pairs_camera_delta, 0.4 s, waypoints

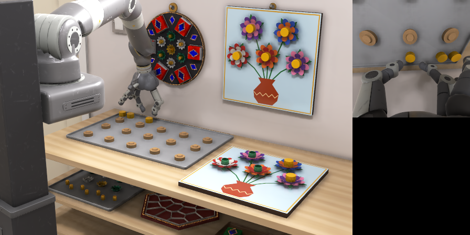R -116 -35 2162, 7 87 49, -80 -25 55, 40, tips 0 -32 175, 30 124 157, 0 31 178, -30 124 157. Base. Camera 1527, 1 -95 -32

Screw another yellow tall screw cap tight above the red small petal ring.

position x=+1 y=+29 z=+9 grip=-1 thumb thumb_x=+0 thumb_y=+0 thumb_z=+0 index index_x=+0 index_y=+0 index_z=+0 middle middle_x=+0 middle_y=+0 middle_z=+0 ring ring_x=+0 ring_y=+0 ring_z=+0 | base forward=+0 left=+0 turn_left=+0.0
